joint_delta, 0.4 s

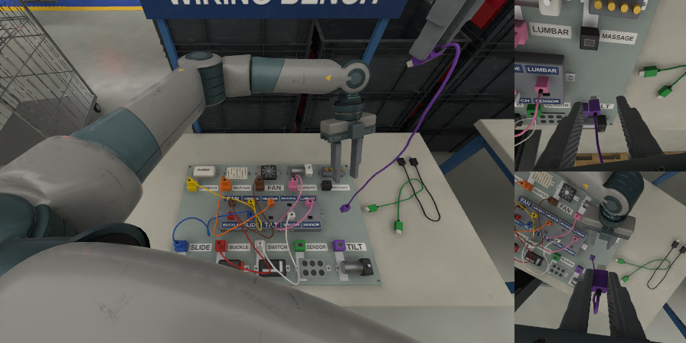R joints 135 29 -102 103 -51 92 29, 496 -113 490, 0 0 -100, 66 -75 0, 19. L joints 78 9 -86 85 -72 81 107, 498 -117 136, -44 -30 -85, 56 -83 0, 45. Torso joints 795. Base. Head 19 57. Camera 123 21 644, 51 17 -84, 32 -95 0

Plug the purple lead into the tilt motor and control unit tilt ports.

R460511482566455438535481 L502492503463505512473500 B500500500
